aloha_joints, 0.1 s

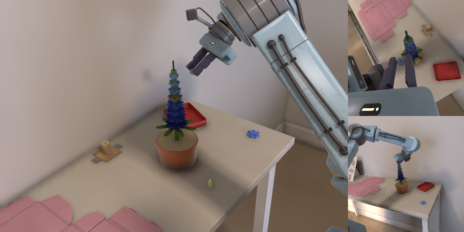R joints -4 42 -58 90 32 127 4, 580 -145 280, 33 70 -64, 91 -42 1, 20. Torso joints 429. Camera 64 521 665, 56 -64 -53, -77 -64 -4
[-0.064, 0.731, -1.015, 1.579, 0.554, 2.214, 0.069, 0.28, 0.429]

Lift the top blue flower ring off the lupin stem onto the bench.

[-0.088, 0.760, -1.010, 1.725, 0.612, 2.128, -0.019, 0.20, 0.430]
